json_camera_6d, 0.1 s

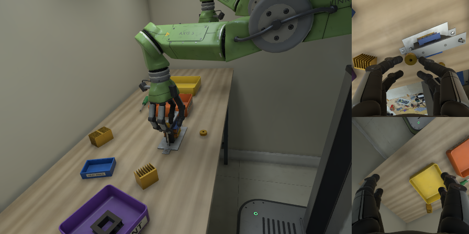R 161 -352 1018, 11 87 48, -77 38 -51, 126, tips 18 -74 147, 18 74 147, -18 74 147, -18 -74 147. L -19 25 663, 16 88 44, 61 -44 65, 33, tips 18 24 147, 18 -24 147, -18 -23 147, -18 23 146. Base. Camera 435, -11 -87 -49
{"right": {"position": [0.161, -0.352, 1.018], "rotation": [0.623, 0.317, -0.715, -0.774, 0.380, -0.506], "gripper": 0.126, "thumb": [0.018, -0.074, 0.147], "index": [0.018, 0.074, 0.147], "middle": [-0.018, 0.074, 0.147], "ring": [-0.018, -0.074, 0.147]}, "left": {"position": [-0.019, 0.025, 0.663], "rotation": [-0.772, -0.163, 0.615, 0.614, -0.441, 0.654], "gripper": 0.033, "thumb": [0.018, 0.024, 0.147], "index": [0.018, -0.024, 0.147], "middle": [-0.018, -0.023, 0.147], "ring": [-0.018, 0.023, 0.146]}, "base": [0.000, 0.000, 0.000]}

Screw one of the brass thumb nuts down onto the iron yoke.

{"right": {"position": [0.161, -0.352, 1.018], "rotation": [0.623, 0.316, -0.715, -0.774, 0.380, -0.507], "gripper": 0.126, "thumb": [0.018, -0.074, 0.147], "index": [0.018, 0.074, 0.147], "middle": [-0.018, 0.074, 0.147], "ring": [-0.018, -0.074, 0.147]}, "left": {"position": [-0.016, 0.022, 0.670], "rotation": [-0.966, 0.067, 0.249, 0.184, -0.495, 0.849], "gripper": 0.019, "thumb": [0.018, 0.019, 0.147], "index": [0.018, -0.019, 0.147], "middle": [-0.018, -0.018, 0.147], "ring": [-0.018, 0.019, 0.146]}, "base": [0.000, 0.000, 0.000]}
